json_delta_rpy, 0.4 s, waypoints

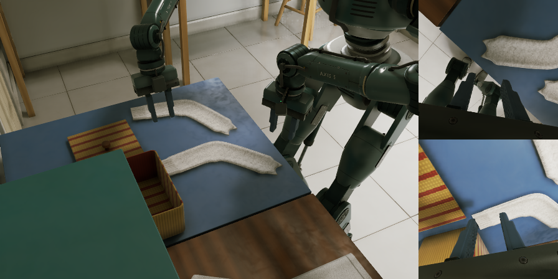R 574 -168 109, 4 31 -95, -97 25 4, 37. L 368 71 111, 1 -3 -100, 34 -94 3, 41. Base. Camera 1024 662 865, -43 -60 -67, -80 60 -1

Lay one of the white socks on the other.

{"right": {"position": {"x": -0.3, "y": 0.2, "z": 0.4}, "rotation": {"roll": 0.0, "pitch": -0.1, "yaw": 0.0}}, "left": {"position": {"x": -0.3, "y": 0.4, "z": 0.1}}, "base": {"forward": 41.3, "left": -32.3, "turn_left": 6.5}}
